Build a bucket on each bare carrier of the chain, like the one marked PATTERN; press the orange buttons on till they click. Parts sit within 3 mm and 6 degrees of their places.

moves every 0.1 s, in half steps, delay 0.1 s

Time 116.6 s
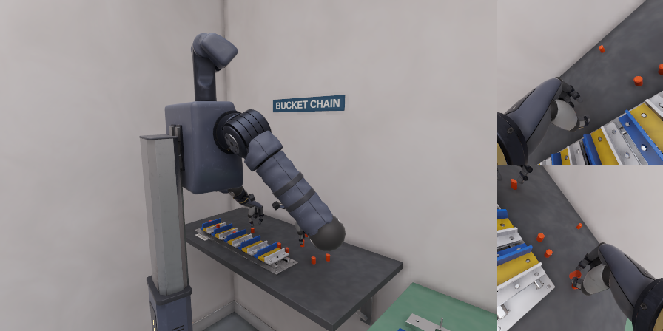C510 R551631530500600502543498590005t516532624i517559626m506545563r490543556l478542551e551578425 L511633584502600501421502439018t516477625i515431625m507457574r490460566l479461559e412567593

R375500527501540497500 L635498514500512500500e615536498
R382500528499536498500 L633498515499512498500e618524496
R397500525499532498500 L635500518501512497500e619514490
R425504520499524498500 L634500517502512499500
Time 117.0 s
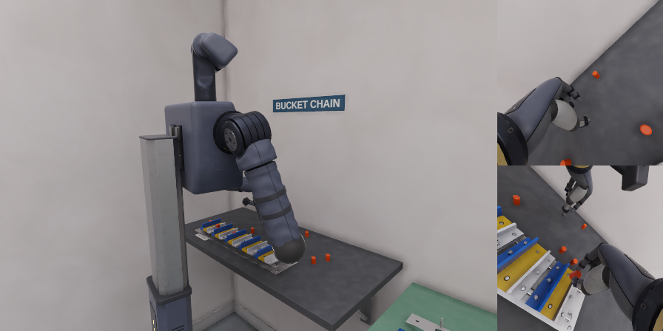C510 R525631536501600502568498574005t516532624i517559626m506545563r490543556l478542551e528592436 L542632587502600501415502447018t516476625i515431625m507457574r490460566l479461559e438576592

R455510512500514500500 L627500514500512500500
R479518504500506500500 L609506511499508498500
R493526500 L578516507501506497500
R499526498 L544528505502504499500
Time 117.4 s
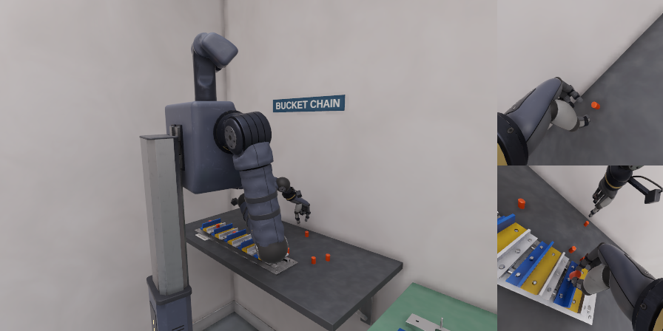C510 R516633538502600502575497567005t516532624i517559626m506545563r490543556l478542551e516595442 L568633590502600500411502454018t516476625i515431625m507457574r490460566l479461559e463576589

R499518498 L515540505
R498508501 L499538503
R498502501t504517495 L497526499
L500514500
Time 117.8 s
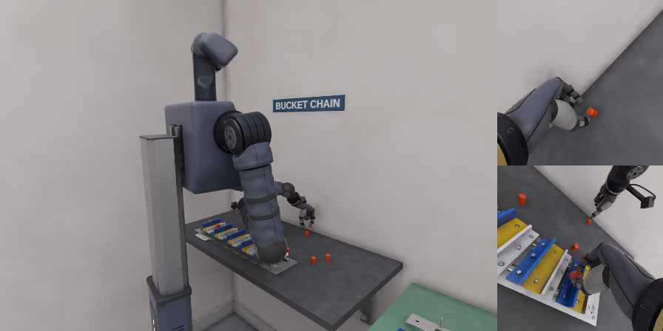C510 R516637538502600502574497567005t516532624i517559626m506545563r490543556l478542551e516595442 L572640591502600501411502455018t516476625i515431625m507457574r490460566l479461559e470577585

L500506500
Rt502516495
hold
R500500500
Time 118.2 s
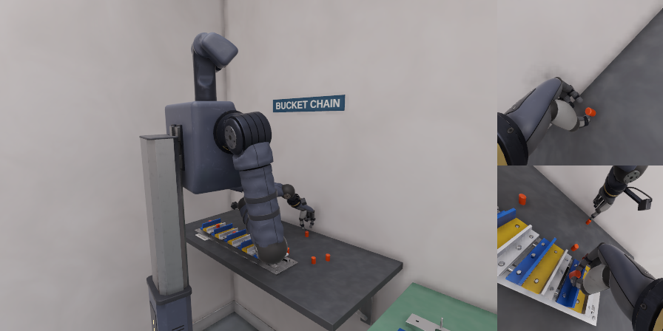C510 R516637538502600502574497567005t518532624i517559626m506545563r490543556l478542551e516595442 L572642591502600501411502455018t516476625i515431625m507457574r490460566l479461559e470577584

hold
hold
R500500496t500516495
hold
hold
